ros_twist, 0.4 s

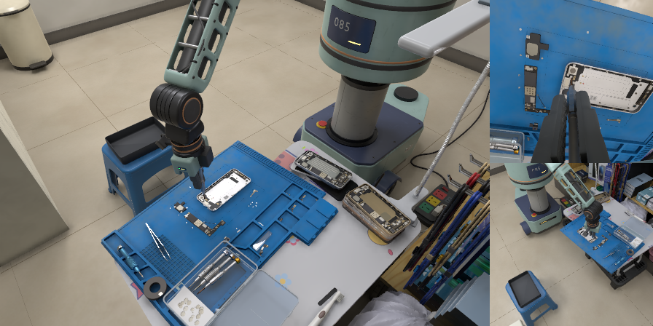R 706 52 479, -5 8 -100, -84 -54 0, 10. Camera 945 521 1083, -44 -55 -71, -77 63 -1

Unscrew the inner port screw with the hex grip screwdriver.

twist: {linear: {x: 0.005, y: 0.003, z: -0.003}, angular: {x: 0.01, y: 0.00, z: 1.18}}
gripper: {position: 0.000}
